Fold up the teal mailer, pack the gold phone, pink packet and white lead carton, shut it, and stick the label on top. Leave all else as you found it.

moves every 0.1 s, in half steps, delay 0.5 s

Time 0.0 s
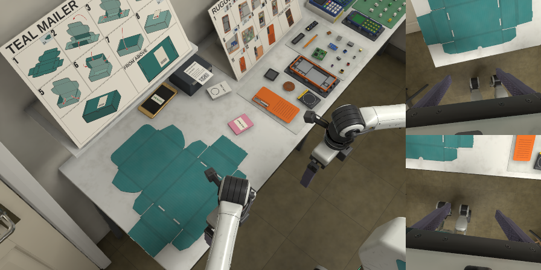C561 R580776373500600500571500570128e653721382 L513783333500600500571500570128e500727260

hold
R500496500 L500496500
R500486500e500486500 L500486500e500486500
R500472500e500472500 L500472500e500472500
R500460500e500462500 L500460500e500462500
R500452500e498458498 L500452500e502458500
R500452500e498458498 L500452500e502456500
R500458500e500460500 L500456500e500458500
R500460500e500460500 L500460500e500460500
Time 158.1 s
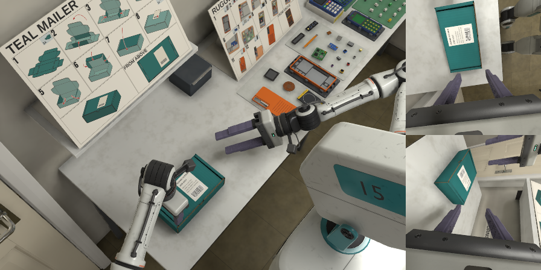C561 R512785399411546493454412510070e641731423 L469785341500600500574500433069e454732268

Le500498500
hold
hold
hold
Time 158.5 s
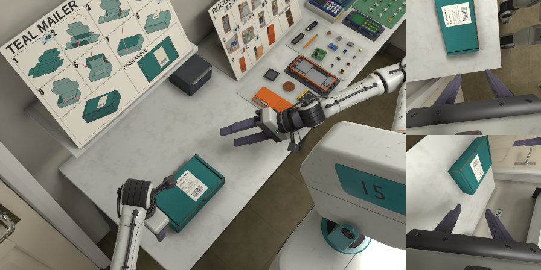C561 R516786403418557503443418502070e640728423 L458782329500600500574499433069e454731255

hold
hold
hold
hold
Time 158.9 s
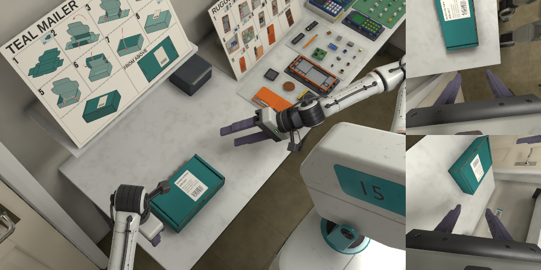C561 R516786403418557503443418502070e640728424 L457782328500600500574500433069e454731255

hold
hold
hold
hold
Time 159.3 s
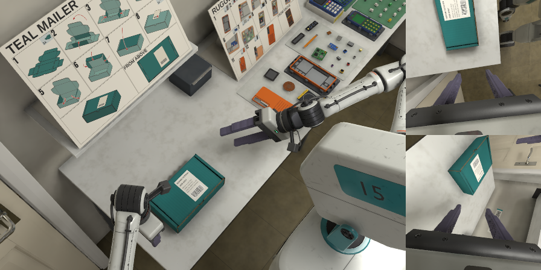C561 R516786403418557503443418502070e640728424 L457782328500600500574500433069e454731255

hold
hold
hold
hold
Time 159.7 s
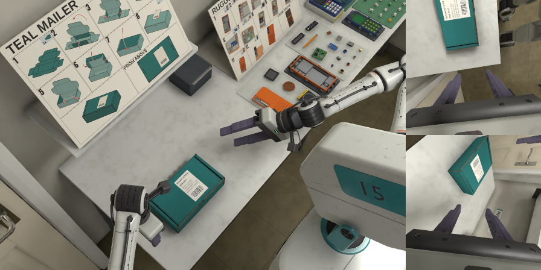C561 R516786403418557503443418502070e640728424 L457782328500600500574500433069e454731255

done
